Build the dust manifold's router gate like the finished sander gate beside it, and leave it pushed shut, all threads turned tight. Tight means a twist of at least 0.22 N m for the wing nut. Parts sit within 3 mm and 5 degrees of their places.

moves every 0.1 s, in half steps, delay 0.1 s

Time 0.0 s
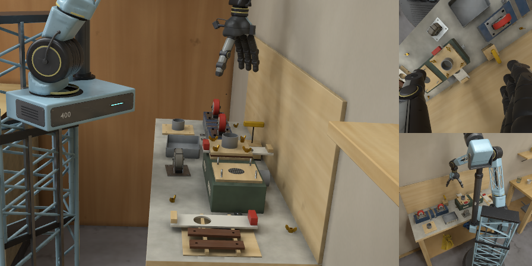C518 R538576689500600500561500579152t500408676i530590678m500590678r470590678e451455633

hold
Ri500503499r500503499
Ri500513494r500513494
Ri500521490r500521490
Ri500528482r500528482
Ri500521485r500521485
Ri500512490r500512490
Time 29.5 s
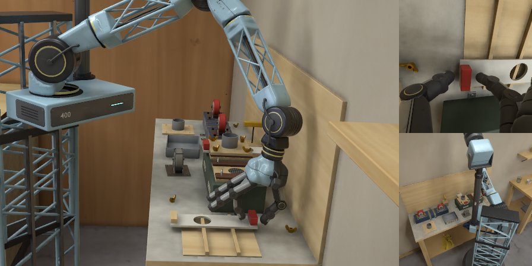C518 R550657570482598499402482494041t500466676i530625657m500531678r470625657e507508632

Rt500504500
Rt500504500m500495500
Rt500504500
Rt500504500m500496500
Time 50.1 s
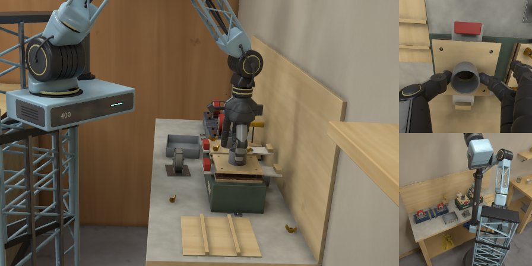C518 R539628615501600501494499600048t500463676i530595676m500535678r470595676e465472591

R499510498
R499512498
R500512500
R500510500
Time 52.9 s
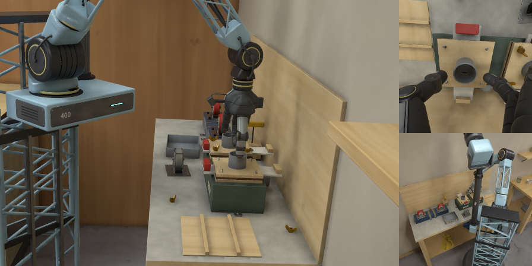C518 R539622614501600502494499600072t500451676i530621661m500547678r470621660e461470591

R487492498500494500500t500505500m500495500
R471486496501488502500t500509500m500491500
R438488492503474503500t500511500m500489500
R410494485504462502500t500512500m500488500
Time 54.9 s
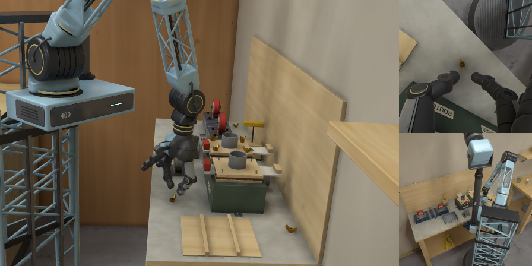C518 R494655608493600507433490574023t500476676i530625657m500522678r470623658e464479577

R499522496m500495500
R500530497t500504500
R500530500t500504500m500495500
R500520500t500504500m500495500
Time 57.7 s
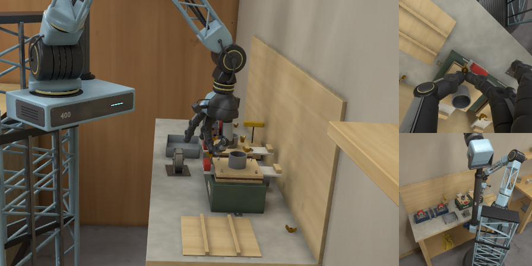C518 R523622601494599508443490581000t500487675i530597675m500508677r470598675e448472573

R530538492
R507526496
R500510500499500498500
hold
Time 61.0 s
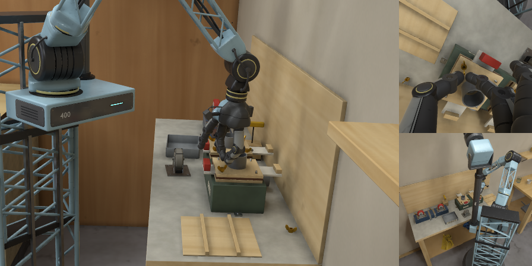C518 R530626601493599509455489589002t500485675i530595677m500510677r470596676e456477573

R495496475505574509500t500491501i500517490m500511501r500517490
R494500474506578510500i500514490r500515490
R495500473505578512500i500512491r500513490
R495500473505578512500t500499500i500511491r500510492
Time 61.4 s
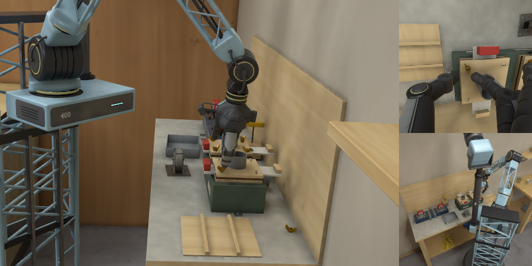C518 R529625596493598517509484598023t500476676i530615665m500522678r470616664e454475574

R495500475506578510500i500508494r500506494
R496500474506578510500
R501500473506578510500i500502498r500501499
R506500476505578512500r500505496
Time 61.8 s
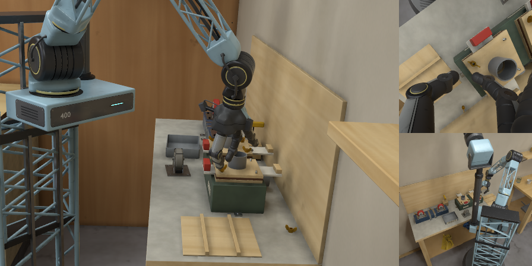C518 R528625591497597524563483576024t500475676i530624658m500522678r470621661e452473574

R509500477505578512500i500502498r500505496
R516500476503576510500i500504496
R519500476505576509500
R523500478507578502500
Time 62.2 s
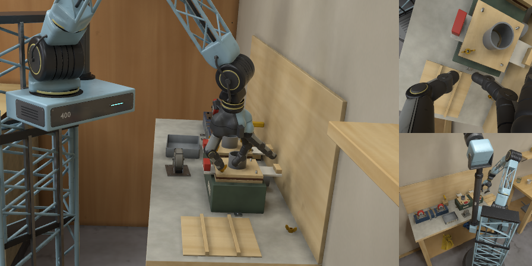C518 R531625586504596528595488529024t500475676i530622659m500522678r470624657e452472576

R526500478507578496500
R530500477506578492500
R536500480506578492500
R543500482507578489500
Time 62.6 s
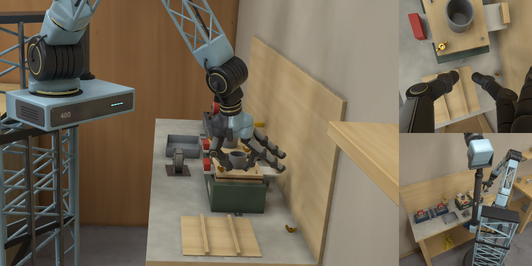C518 R537625581522594525595485471024t500475676i530622659m500523678r470623658e451470578

R548500482507578489500
R551500483507578489500
R557500483505576490500
R555502487505572490500
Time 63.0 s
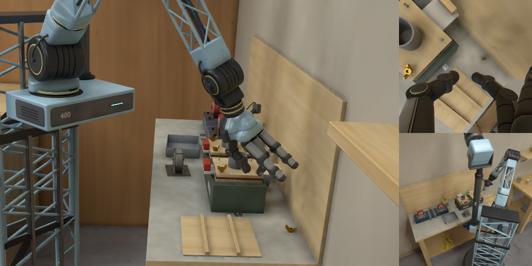C518 R548625577540591512562483424024t500475676i530622659m500523678r470623658e453469582

R553504489504568489500
R551510488503562492500
R549518490502558493500
R549524492502556493500
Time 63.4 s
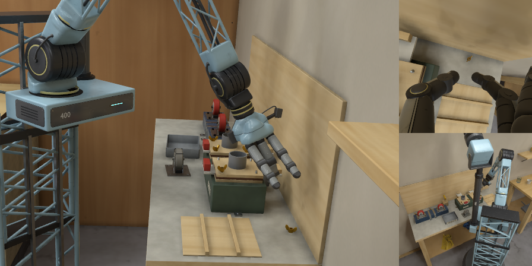C518 R559627573547588495518485403024t500475676i530622659m500523678r470623658e461470591

R549548490503560492500e575540551
R552576487503564492500e592564537
R545600491502552493500e588580501
R529606497500532497500e569584464
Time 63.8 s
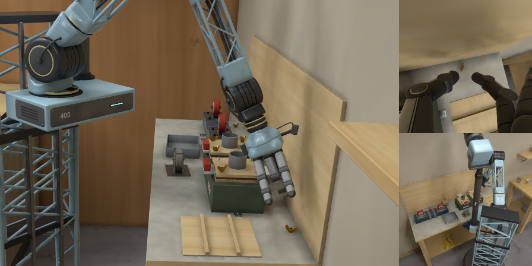C518 R570638570545586477474489404024t500475676i530622659m500523678r470623658e477478601

R510588499499516498500e544570447
R502562499e525552452
R503534503e511530470
Re504512486
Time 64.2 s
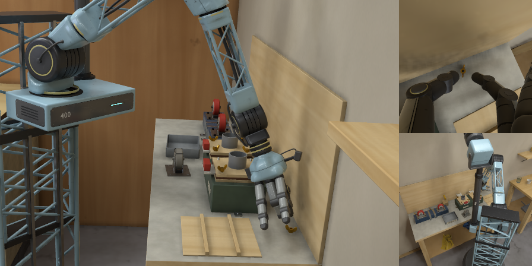C518 R572655569543586472463488408024t500475676i530622659m500523678r470623658e488492594

hold
R498500501
hold
hold
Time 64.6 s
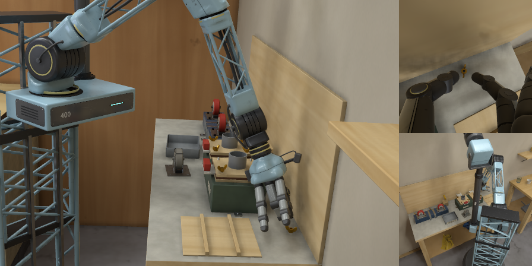C518 R572656570543586472464488408024t500475676i530622659m500523678r470623658e488494593

R500502500
R502506499
R503510497
R504510499
R503510500
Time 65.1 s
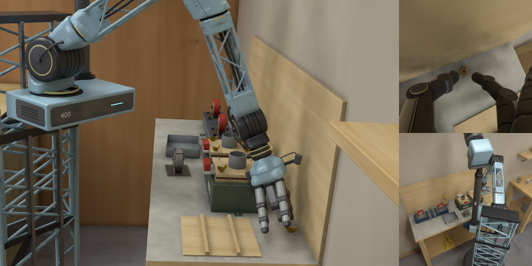C518 R572657569543586472464488408024t500475676i530622659m500523678r470623658e489495592

R503510500
R502512499
R502510499
R500510500
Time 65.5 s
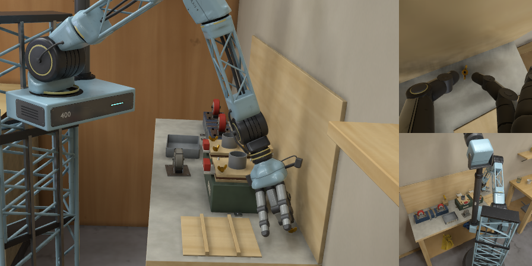C518 R573659569543586472464488408024t500475676i530622659m500523678r470623658e490497591

R500512500
R500512500
R500512500
R499500498
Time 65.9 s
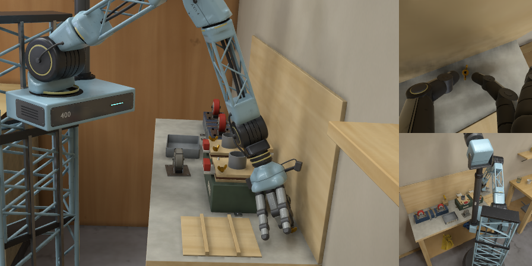C518 R573661569543586472464488408023t500476675i530622659m500523678r470623658e491499589

R499498498
Rt500499501
hold
hold
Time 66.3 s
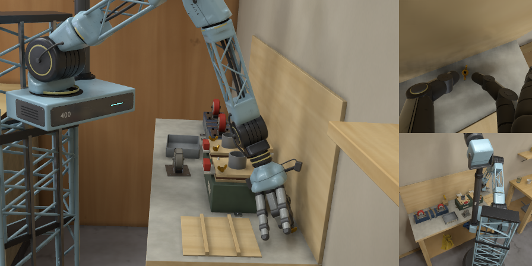C518 R573661569543586472464489408023t500476676i530622659m500523678r470623658e491499589

hold
Rt500502500i500503497m500497500
Rt500505500m500495500
Rt500505500m500495500
Rt500505500i500503497m500495500
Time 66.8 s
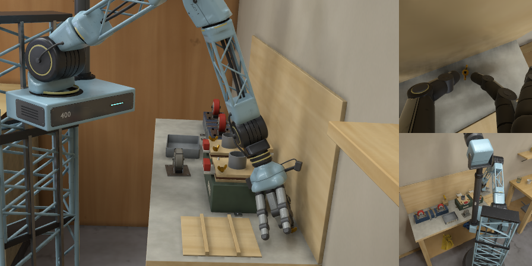C518 R573661569543586472464488408018t500478676i530621660m500520678r470623658e491499590

Rt500505500m500495500
Rt500505500m500495500
Rt500505500m500495500
Rt500505500m500495500
